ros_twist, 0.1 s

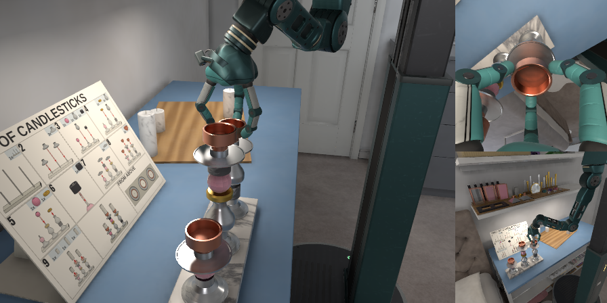R 274 350 990, 0 0 -100, -88 -48 1, 57, tips 0 -36 153, 32 19 153, -32 18 153. Base. Camera 112 1040 1285, 21 -87 -45, -97 -24 1

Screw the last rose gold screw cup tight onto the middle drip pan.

twist: {linear: {x: -0.005, y: 0.002, z: -0.003}, angular: {x: -0.07, y: -0.01, z: -1.45}}
gripper: {position: 0.055}
thumb: {thumb_x: 0.000, thumb_y: 0.033, thumb_z: -0.012}
index: {index_x: -0.025, index_y: -0.009, index_z: -0.011}
middle: {middle_x: 0.027, middle_y: -0.010, middle_z: -0.012}
cmd_vel: {linear: {x: 0.000, y: 0.000}, angular: {z: 0.00}}
